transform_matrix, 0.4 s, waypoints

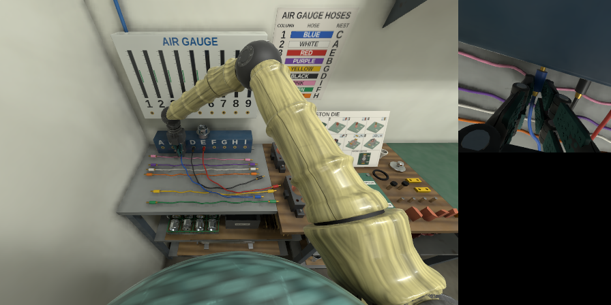R 832 117 923, 1 0 -100, -19 -98 0, 13. Base. Camera 130 -16 1563, 70 -14 -70, -19 -98 0
matrix: 0.983 -0.185 0.006 0.832 -0.185 -0.983 -0.003 0.117 0.007 0.002 -1.000 0.923; gripper: 0.013
base: 0.000 0.000 0.000

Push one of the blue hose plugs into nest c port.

matrix: 0.983 -0.186 0.009 0.838 -0.186 -0.983 -0.002 0.115 0.009 0.000 -1.000 0.923; gripper: 0.000
